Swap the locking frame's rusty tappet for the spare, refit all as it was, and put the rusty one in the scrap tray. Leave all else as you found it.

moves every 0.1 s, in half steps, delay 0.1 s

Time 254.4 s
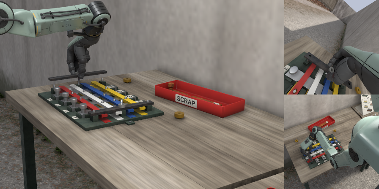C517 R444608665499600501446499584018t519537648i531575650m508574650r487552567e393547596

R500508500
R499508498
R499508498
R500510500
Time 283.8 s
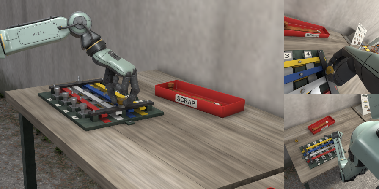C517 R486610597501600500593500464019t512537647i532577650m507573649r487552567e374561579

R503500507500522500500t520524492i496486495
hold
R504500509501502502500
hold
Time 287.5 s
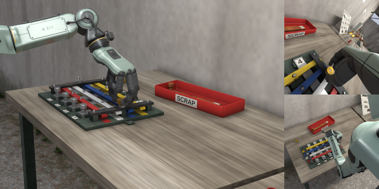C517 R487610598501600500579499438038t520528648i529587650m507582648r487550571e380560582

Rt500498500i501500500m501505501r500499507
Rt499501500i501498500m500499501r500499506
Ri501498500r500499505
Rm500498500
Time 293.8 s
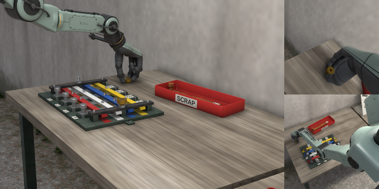C517 R487622703500600501569500572025t519533649i531577650m508577650r487549580e409541621

R500500500t501507498i499497499m500498498r500500499
Rt502518494i498494497m500494496r500500496
Rt503526492i498490496m500490495
Rt502523493r500500496
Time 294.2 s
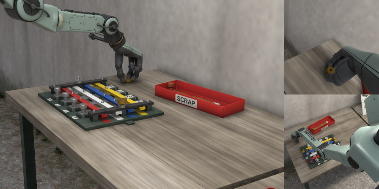C517 R487622703500600500569500572023t520535648i531577650m508576649r487549576e409541621

Rt502523493i498488496m499489496r500500497
Rr500500497
Rr500501497
hold
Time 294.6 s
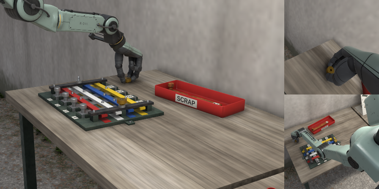C517 R487622703500600500569500572022t520535648i530577649m507576649r487549572e409541621

Rt501523493i499488497r500501497
hold
Rr500501497
hold
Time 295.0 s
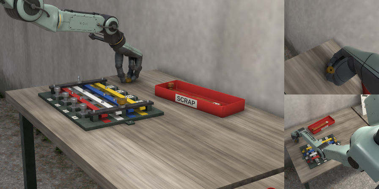C517 R487622703500600500569500572022t520535648i531576650m507576649r487551569e409541621

R500498500
hold
R500498500
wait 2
R499492498
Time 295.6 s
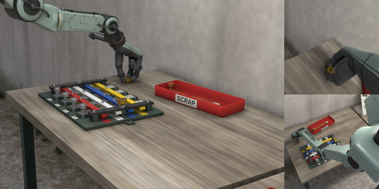C517 R487622703500600500569500572022t520535648i531576650m507576649r487551568e409541621

R496486495500496500500
R487480488500490500500
R477472479500482500500
R468464474500476500500
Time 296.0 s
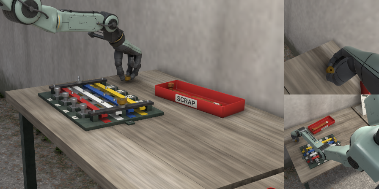C517 R486619702500600500567499575022t520535648i531576650m507576649r487551568e407544619

R465462471498474501500
R473470476498478501500
R483482485501486502500
R491492493501494502500
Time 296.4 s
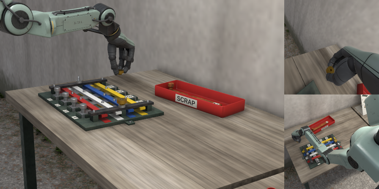C517 R479611696501600500551499586022t520535648i531576650m507576649r487551568e402551611

hold
hold
hold
R500500500
hold
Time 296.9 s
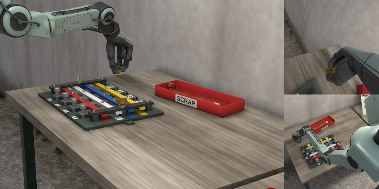C517 R478611695500600501550499587022t520535648i531576650m507576649r487551568e401551611

R500502500e503484501
Re503472503
Re503466503
Re503466503
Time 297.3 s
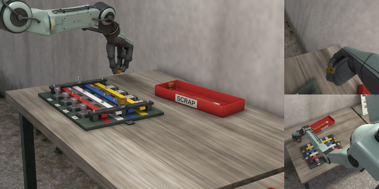C517 R478611695500600500550500587022t520535648i531576650m507576649r487551568e402546611

R500498500500500500500e503462503
Re503464503
Rt500522493i498488496r500501499e503468503
Re503474503
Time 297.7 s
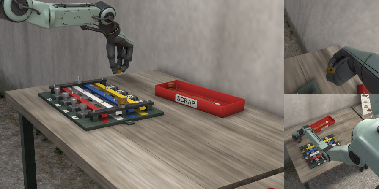C517 R478611695500600500550500587022t519535648i531576650m507576649r487551568e403538612

R500498500
hold
hold
R493496494500494500500
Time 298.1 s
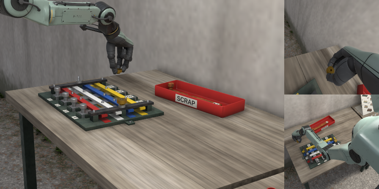C517 R478611695500600500550500587022t518535648i531576650m507576649r487552567e403537612

R484494487500488500500
R474492478500480500500
R467490470500474500500
R462490463500470500500
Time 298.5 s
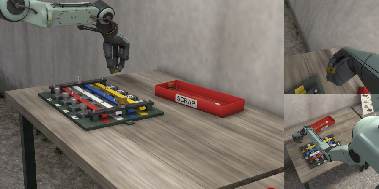C517 R473609691500600500537500593022t518535648i531576650m507576649r487552567e400541607

R459490462500466500500
R457488461498466501500
R457488461499466503500
R457490461499466503500
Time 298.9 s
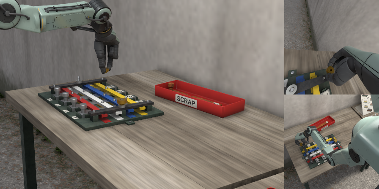C517 R464607682501600500512500599022t518535648i531576650m507576649r487552567e395545601

R457490461499464503500
R455488462499464503500
R457486463498466501500
R457490461498466501500
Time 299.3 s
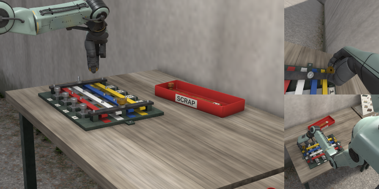C517 R454604674501600500485500599022t518535648i531576650m507576649r487552567e391548597

R457490463499466503500t503522493i498488496m500489496
R463492467499470503500
R473498474499476503500
R481510484499486503500
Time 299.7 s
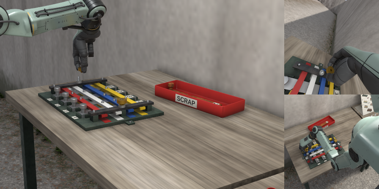C517 R446602666501600500464500593022t519535648i531576650m508576650r487552567e389549594

R490520491498494501500
R496516495498496501500
hold
hold
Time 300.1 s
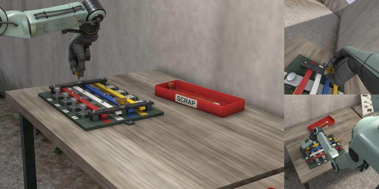C517 R444605665500600500460500592022t519535648i531576650m508576650r487552567e389549594

hold
hold
R499500503
R497504503
R496508501
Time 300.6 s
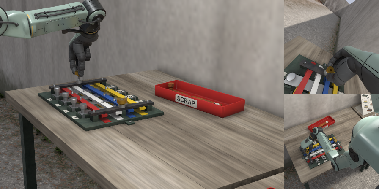C517 R444606666500600500460500592022t519535648i531576650m508576650r487552567e389549594

R498510501
R500510500
R500510500
R500508500
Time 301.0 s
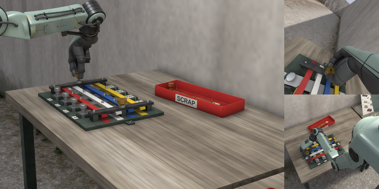C517 R444608666500600500460500592022t519535648i531576650m508576650r487552567e389549594

R500504500
R500502500
hold
hold
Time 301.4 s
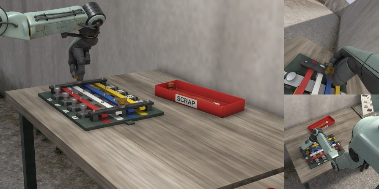C517 R444609666500600500460500592024t519534648i531577650m508577650r487552567e389549594

Rt501518495i498490497m500491497
Rt500507498i499496499m500497499
Rt500499500i500501500m500501500
hold
Ri500501500m500501500
Rt500500499m500501500
Rt500498500i500502500m500503500
Rt500494500i500507500m500508500r500499503
Rt500493501i500508500m500507500r500498506
Rt500496500i500505500r500499506
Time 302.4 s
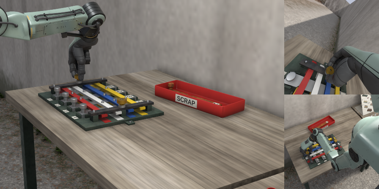C517 R444609666500600500460500592035t519529648i531583650m508584650r487551569e389549594

Rt500499500r500499507
R505500490r500499506
R511498479r500498505
R522498489r500499503
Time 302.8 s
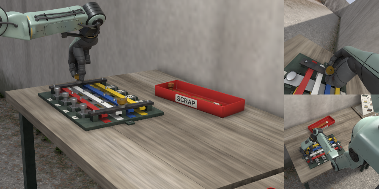C517 R445609664500600500460500592040t519526648i531586650m508586650r487549578e389549593

R532500505
R539500502500500500500i499495500
R539500491i498493499
R532500477i498490499
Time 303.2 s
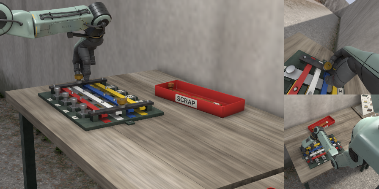C517 R451609664500600500460500592044t519526648i532593651m508586650r487548580e395547595

R519500467i498489498
R498500462i499489498
R484500465i500493499
R473502474i501498500
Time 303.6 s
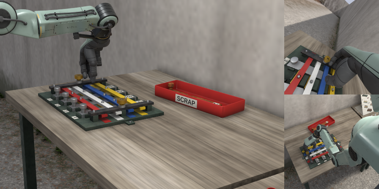C517 R454609657500600500461500592038t519526648i529580649m508586650r487548580e394548592

R467502483i501502501
R467502487i501505501
R464504486i501505501
R458506493
